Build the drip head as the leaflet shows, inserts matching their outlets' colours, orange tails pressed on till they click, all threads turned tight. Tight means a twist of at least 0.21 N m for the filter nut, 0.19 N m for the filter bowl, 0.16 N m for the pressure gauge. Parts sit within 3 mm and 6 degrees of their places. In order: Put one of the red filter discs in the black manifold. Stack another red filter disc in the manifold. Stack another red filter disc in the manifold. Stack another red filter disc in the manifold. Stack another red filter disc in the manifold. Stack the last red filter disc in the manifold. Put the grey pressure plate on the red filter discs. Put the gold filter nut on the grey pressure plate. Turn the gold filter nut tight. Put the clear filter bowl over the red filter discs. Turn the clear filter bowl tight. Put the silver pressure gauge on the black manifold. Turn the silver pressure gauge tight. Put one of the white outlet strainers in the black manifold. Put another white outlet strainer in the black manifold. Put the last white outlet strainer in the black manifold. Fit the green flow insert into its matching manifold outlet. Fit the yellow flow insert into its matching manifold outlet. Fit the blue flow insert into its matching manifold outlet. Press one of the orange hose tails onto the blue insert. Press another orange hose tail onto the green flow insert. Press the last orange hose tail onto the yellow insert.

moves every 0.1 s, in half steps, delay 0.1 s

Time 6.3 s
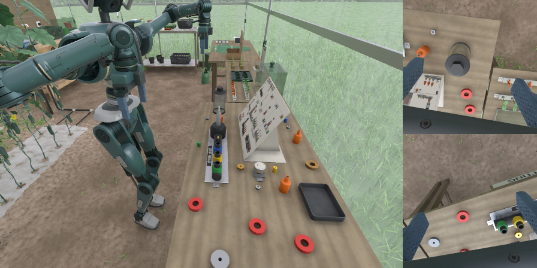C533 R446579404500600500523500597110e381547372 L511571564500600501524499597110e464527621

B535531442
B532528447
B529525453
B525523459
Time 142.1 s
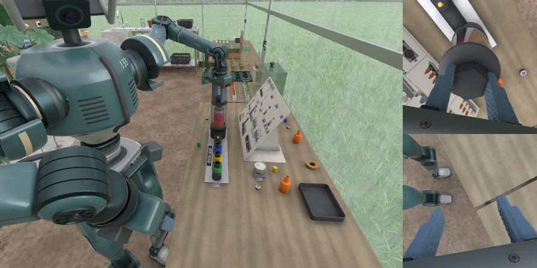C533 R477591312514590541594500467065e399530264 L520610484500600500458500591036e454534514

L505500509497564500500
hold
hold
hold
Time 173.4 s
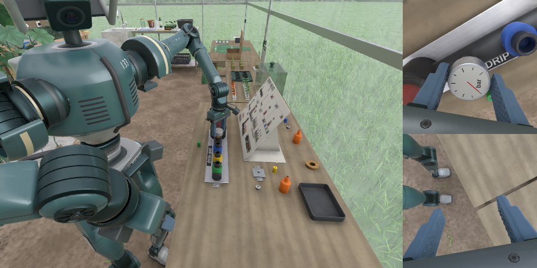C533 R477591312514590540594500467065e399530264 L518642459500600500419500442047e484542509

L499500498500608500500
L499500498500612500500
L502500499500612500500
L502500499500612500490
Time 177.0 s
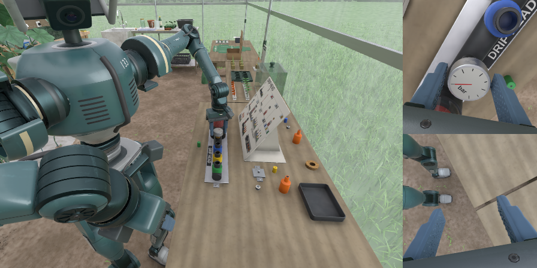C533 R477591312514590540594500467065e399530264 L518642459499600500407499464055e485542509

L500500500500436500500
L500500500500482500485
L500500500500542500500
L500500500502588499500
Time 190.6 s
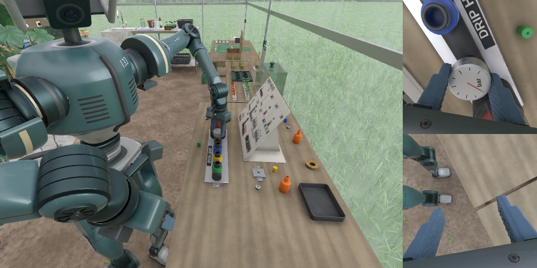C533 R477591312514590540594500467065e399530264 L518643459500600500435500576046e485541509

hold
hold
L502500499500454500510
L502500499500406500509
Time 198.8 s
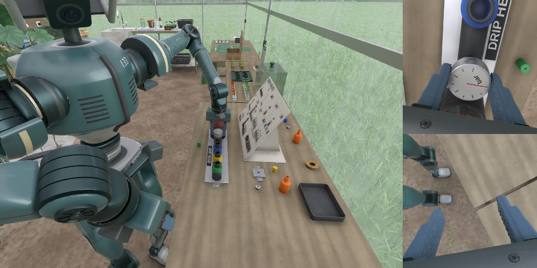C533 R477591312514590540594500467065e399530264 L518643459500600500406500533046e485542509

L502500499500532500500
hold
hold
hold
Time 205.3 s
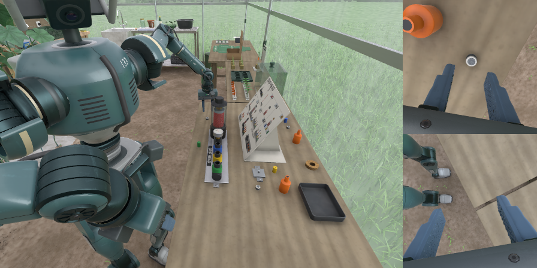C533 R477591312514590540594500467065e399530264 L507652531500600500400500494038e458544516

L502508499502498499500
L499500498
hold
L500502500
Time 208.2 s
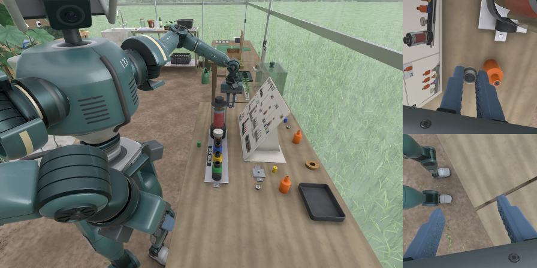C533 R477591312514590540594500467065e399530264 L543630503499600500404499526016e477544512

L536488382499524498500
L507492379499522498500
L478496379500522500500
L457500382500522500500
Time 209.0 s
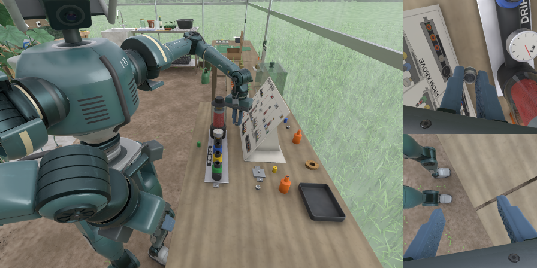C533 R477591312514590540594500467065e399530264 L537628452500600500419500558016e491550506

L444516385500524500500
L447518385498524501500e569540449
L448522387498520501500e575538436
L452522391500518500500e574540426
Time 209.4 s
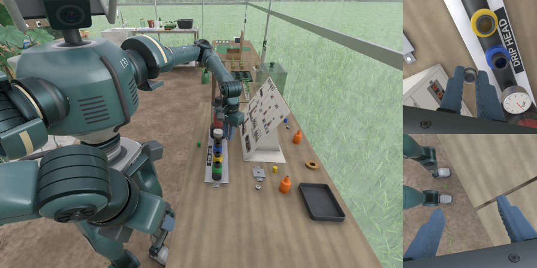C533 R477591312514590540594500467065e399530264 L526631430500600500429500570016e502557499

L460520410
L471514435
L484508466
hold
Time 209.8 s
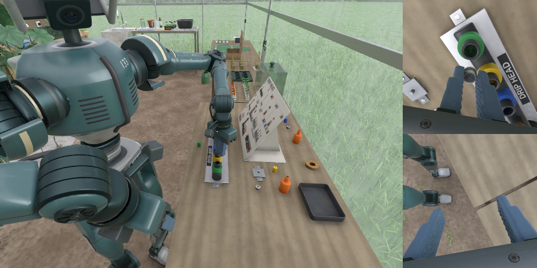C533 R477591312514590540594500467065e399530264 L517635411500600500434500576016e515564485

hold
hold
L495514497
L490526495
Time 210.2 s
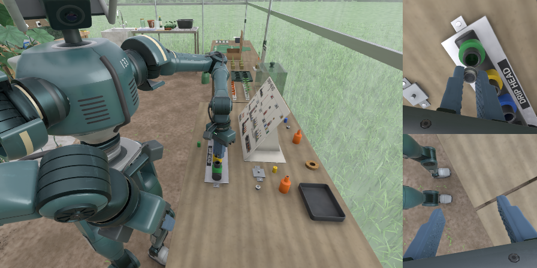C533 R477591312514590540594500467065e399530264 L516635409500600499434500575016e515565483

L493528495
L496524498
L499520498
L500516500
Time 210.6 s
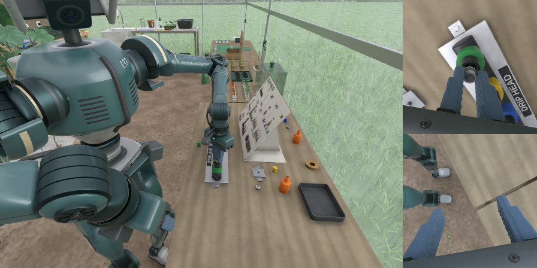C533 R477591312514590540594500467065e399530264 L514641408500600499434500575016e516568482

L501510502
L501504502
hold
hold
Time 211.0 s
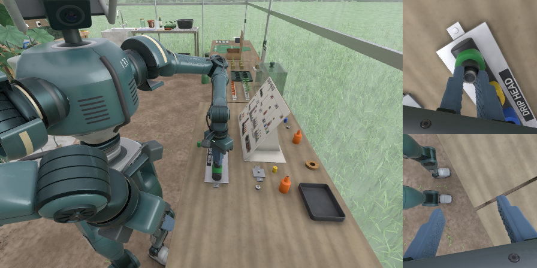C533 R477591312514590540594500467065e399530264 L514643408499600499434500576016e516568482

L501500502500500500513
hold
hold
hold
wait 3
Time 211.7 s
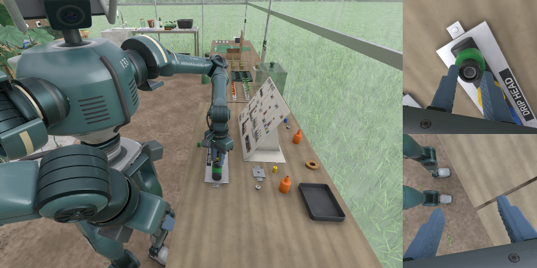C533 R477591312514590540594500467065e399530264 L515643409499600499434500575029e516568482

hold
L500496500
L503480500500496500500
L510464505500490500500
L537462521500478500500
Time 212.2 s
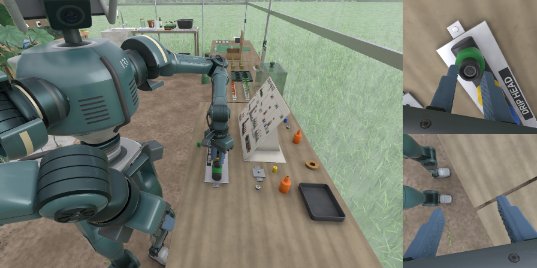C533 R477591312514590540594500467065e399530264 L515641408499600499434500575029e516568482

L566466538500464500500
L585472551500456500500
L595476556500452500500
L596478555500450500500
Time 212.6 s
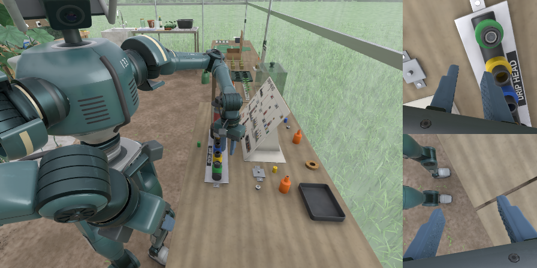C533 R477591312514590540594500467065e399530264 L530633417500600499415500553029e511561490

L592480553500452500500
L574484544500464500500
L553488531502476499500
L527494516502488499500
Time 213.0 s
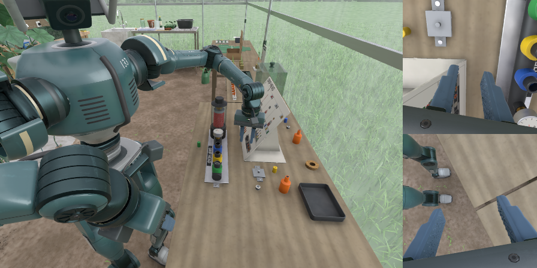C533 R477591312514590540594500467065e399530264 L548629427499600499403500524029e510560491

L510498505
hold
hold
B499501498
B495503493
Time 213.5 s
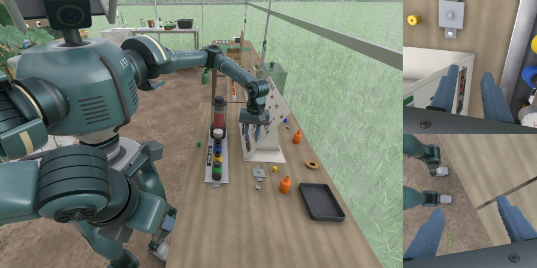C533 R477591312514590540594500467065e399530264 L550629429500600500402500521029e510560491

B490507486
B485512479
B481516472
B476519465
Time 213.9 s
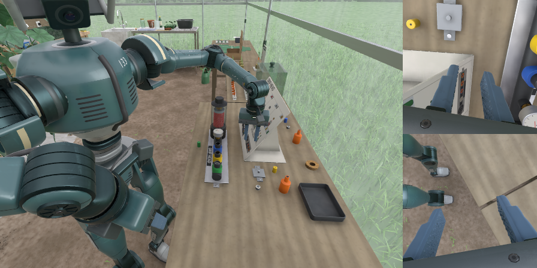C533 R470591314516590540593500462065e388530272 L550629427500600500403500526029e513560492

B472522459
B467526452
B464529447
B461533442
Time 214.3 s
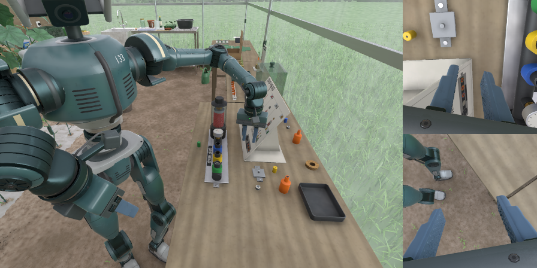C533 R453591323522590537587500450065e365530293 L547629425500600500408500538029e519560494

B458535438
B456537435
B454539430
B453540428
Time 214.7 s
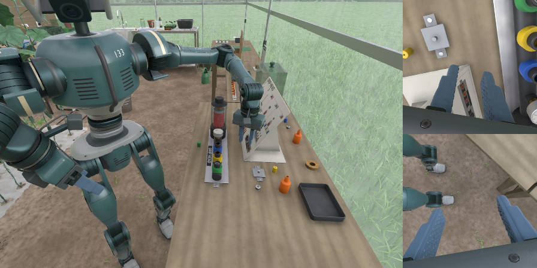C533 R431591340528590532576500435065e338530329 L542629422500600500417500555029e529560495

B451542426
B450543426
B450543425
B452541427
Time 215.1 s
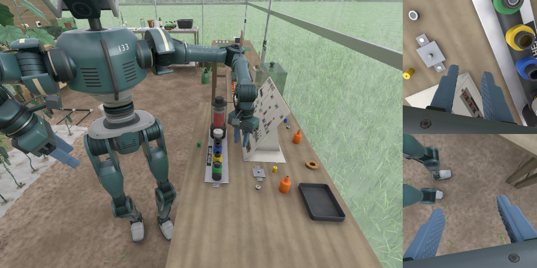C533 R412591361534590526561500421065e321530363 L537629420500600500429500571029e537560494

B453540428
B454539431
B455538433
B457536436
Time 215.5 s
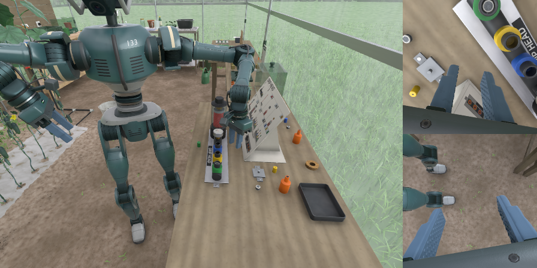C533 R397591389539590518543500410065e308530410 L532629418500600500446500584029e548560491

B460533440
B463530445
B466528450
B470525455
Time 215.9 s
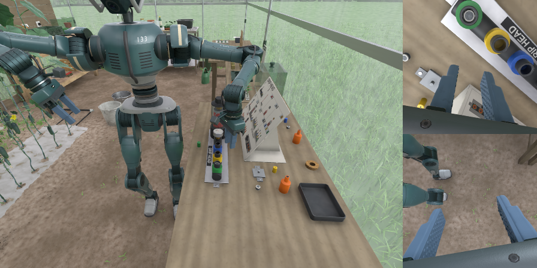C533 R388591417542590510524500403065e306530459 L526629419500600500464500593029e557560486

B475521462
B479516469
B484512476
B488509483
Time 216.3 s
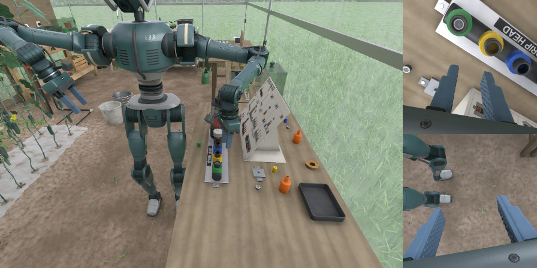C533 R386591431543590506514500401065e307530477 L524629419500600500474500597029e560560483

B493505490
hold
hold
hold
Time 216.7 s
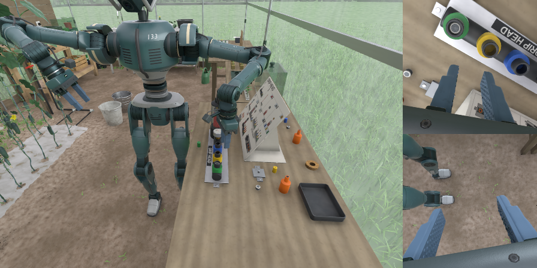C533 R386591436543590504510500401065e309530485 L522629419500600500477500597029e562560482

hold
hold
L517514486500490500509
L536528472500478500500
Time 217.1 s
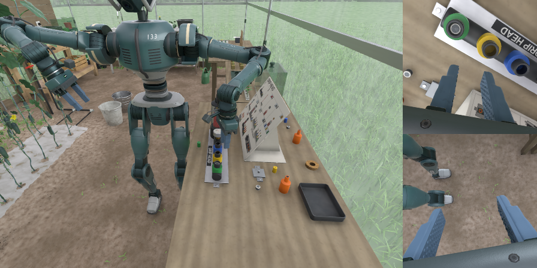C533 R385591436543590504510500401065e309530485 L523629419500600500476500597029e561560482

L553544457500470500500
L567556446500462500500
L576560441500458500500
L577562440500458500500
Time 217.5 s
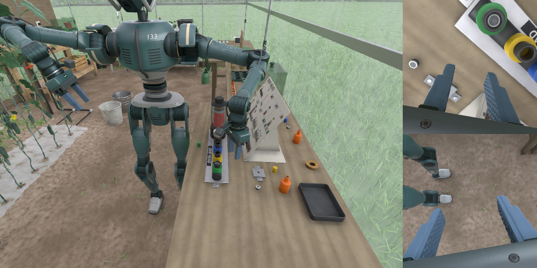C533 R385591436543590504510500401065e309530485 L535639408500600500453500588038e558565476

L577562440499460498500
L571558442499462498500
L558546454499468498500
L542532467497474500500
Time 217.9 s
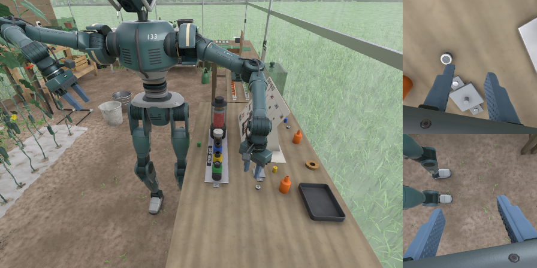C533 R385591436543590504510500401065e309530485 L551652396500600501430499571038e549572465

L521516482497486500500
L508506494
hold
hold
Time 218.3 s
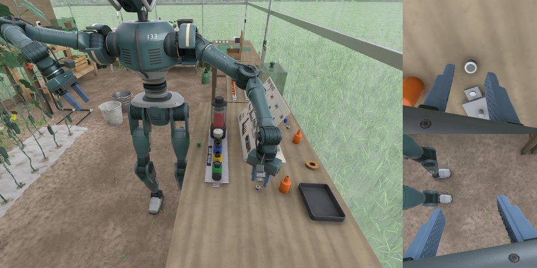C533 R385591436543590504510500401065e309530485 L555655393500600500424500565038e547574463

L498514501502500499500
L497528503502500499492
L497534503
L500530500
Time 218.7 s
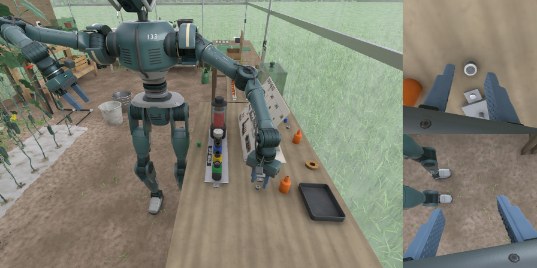C533 R385591436543590504510500401065e309530485 L555659393500600500424500565032e545576462

L500518500
L500506500
hold
L500500500500500500483
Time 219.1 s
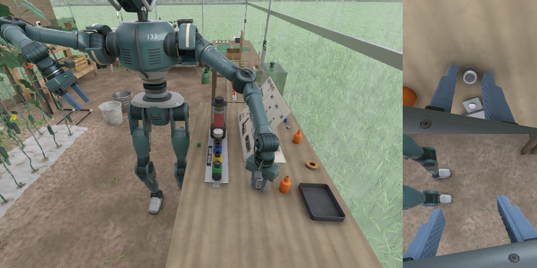C533 R385591436543590504510500401065e309530485 L555663393500600500424500565030e544577461

hold
hold
hold
hold
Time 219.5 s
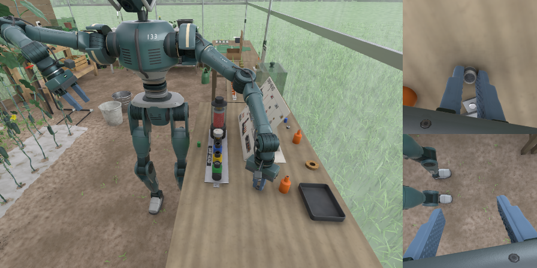C533 R385591436543590504510500401065e309530485 L555663393500600500424500565016e544577461

hold
L498472501500500500495
L494444505500502500500
L478426521500506500500
L454422539500508500500
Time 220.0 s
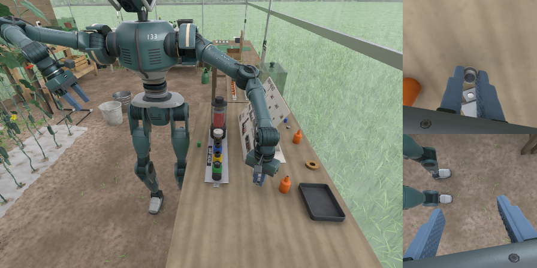C533 R385591435543590504510500401065e309530485 L553655394501600500424500566016e547574463

L436430557501508502500
L424440568501508502500
L418450573501510502500
L416458574501510502500
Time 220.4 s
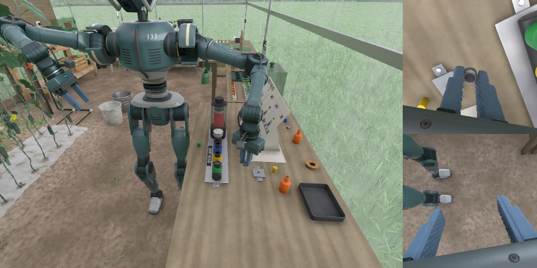C533 R385591436543590504510500401065e309530485 L537639409501600499430501571016e559564478

L413472574503508500500
L416488571503508500500
L433500557501506502500
L456504538501504502500
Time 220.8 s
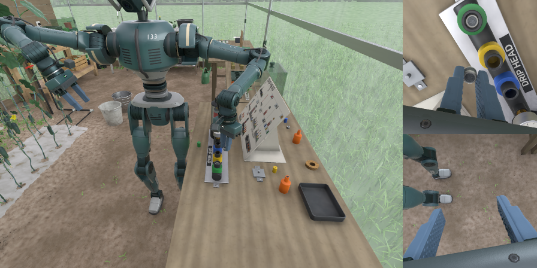C533 R385591436543590504510500401065e309530485 L520635423500600500434500575016e562561484

L477504519
hold
L498502501
hold
L499502498
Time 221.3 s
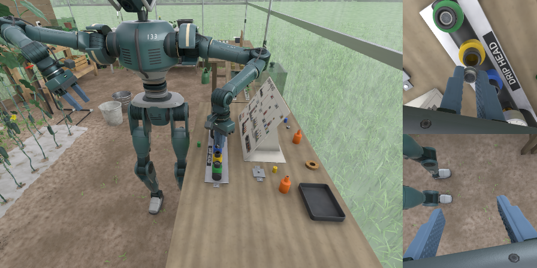C533 R385591436543590504510500401065e309530485 L517635426500600500434500575016e562562484

L495514497
L490526495
L493528495e495504488
L496524495
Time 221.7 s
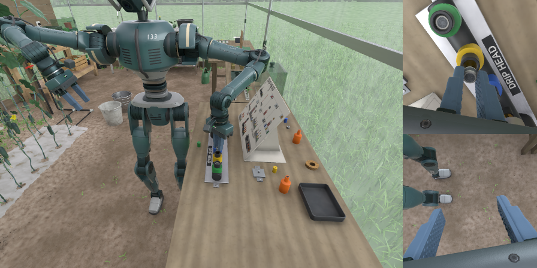C533 R385591436543590504510500401065e309530485 L516639426500600501434500575016e561563483

L499520498
L500518500
L500510500
hold
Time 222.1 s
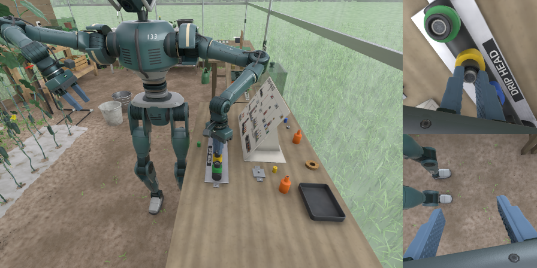C533 R385591436543590504510500401065e309530485 L516643425500600500434500575016e560564481

hold
L500502500500500500513
hold
hold
hold
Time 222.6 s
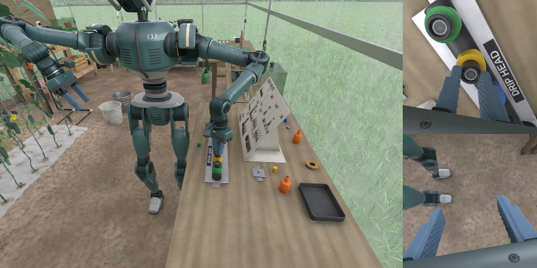C533 R385591436543590504510500401065e309530485 L516643425500600500434500575026e560564481

L501492502
L506476500
L529466491
L562472484
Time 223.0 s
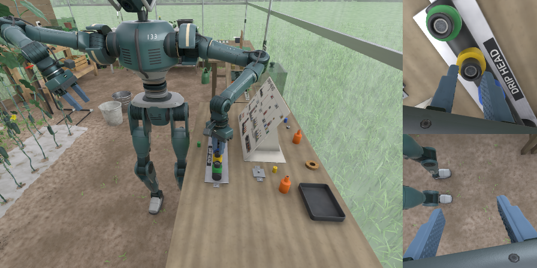C533 R385591436543590504510500401065e309530485 L517640425500600500435500576029e561562483

L590482476498492501509
L609486473498474501500
L616490472497456503500
L617492468497446503500
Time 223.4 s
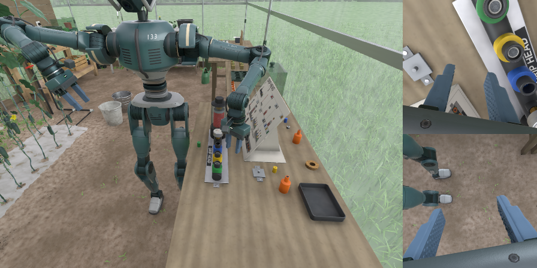C533 R385591436543590504510500401065e309530485 L537636419499600500425500566038e564559488

L619494470496440501500
L617496471496440501500
L621496476496440501500
L622498483496440501500
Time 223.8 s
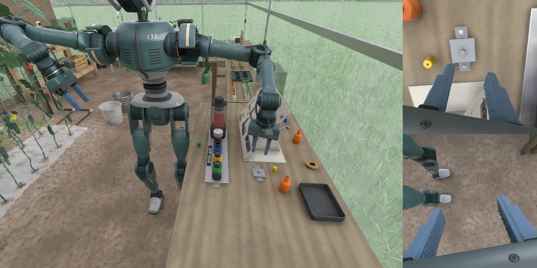C533 R385591436543590504510500401065e309530485 L564635413499600496404500527038e563560487

L621502491494440500500
L620506503494440500500
L619508522496438498500
L610512543496438498500
